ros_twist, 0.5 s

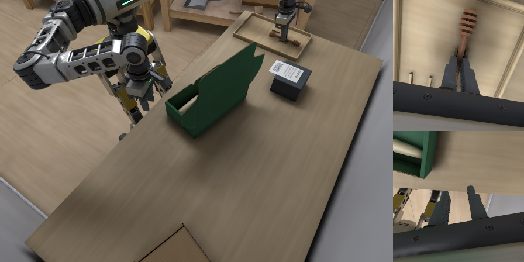R 468 -214 1060, 0 0 -100, 50 -86 0, 30. L 495 529 928, 21 5 -98, 23 -97 0, 9. Base. Camera 947 -458 1696, -39 37 -84, 69 72 0

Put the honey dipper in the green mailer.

right_twist: {linear: {x: 0.000, y: 0.000, z: 0.000}, angular: {x: 0.00, y: 0.00, z: 0.00}}
right_gripper: {position: 0.030}
left_twist: {linear: {x: 0.000, y: 0.000, z: 0.042}, angular: {x: 0.00, y: 0.00, z: 0.00}}
left_gripper: {position: 0.000}
cmd_vel: {linear: {x: 0.000, y: 0.000}, angular: {z: 0.000}}
